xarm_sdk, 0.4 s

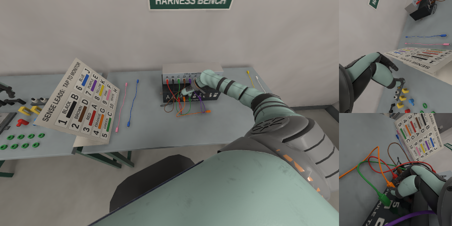R 468 -346 57, 16 -6 -99, 34 94 0, 3, tips 17 29 104, 14 51 105, 6 38 53. L 500 325 352, 17 18 -97, -72 70 0, 15, tips 13 -20 104, 13 -59 105, 5 -36 62. Base. Head -26 55. Camera 71 -32 628, 49 -25 -83, -44 -90 1
right.set_servo_cartesian([467.5, -345.6, 56.8, -179.7, 9.9, 160.2])
right.set_gripper_position(29)
right.move_thumb(16.8, 29.2, 104.1)
right.move_index(13.7, 50.9, 105.3)
right.move_middle(5.9, 38.2, 52.9)
left.set_servo_cartesian([500.1, 325.4, 352.1, 179.9, 14.4, -134.2])
left.set_gripper_position(158)
left.move_thumb(13.4, -19.8, 103.9)
left.move_index(12.8, -58.6, 105.2)
left.move_middle(5.3, -36.0, 62.3)
base.move(0.0, 0.0, 0.0)
head.move(-26.2, 55.0)

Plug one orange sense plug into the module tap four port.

right.set_servo_cartesian([463.8, -344.5, 80.8, -179.9, 9.9, 159.0])
right.set_gripper_position(159)
right.move_thumb(14.3, 19.7, 104.2)
right.move_index(13.3, 59.8, 104.9)
right.move_middle(5.9, 36.7, 57.4)
left.set_servo_cartesian([499.6, 325.3, 352.5, 179.9, 14.5, -134.2])
left.set_gripper_position(160)
left.move_thumb(12.9, -19.2, 104.6)
left.move_index(13.3, -58.2, 105.4)
left.move_middle(5.3, -36.6, 62.1)
base.move(-0.2, 0.1, 0.0)
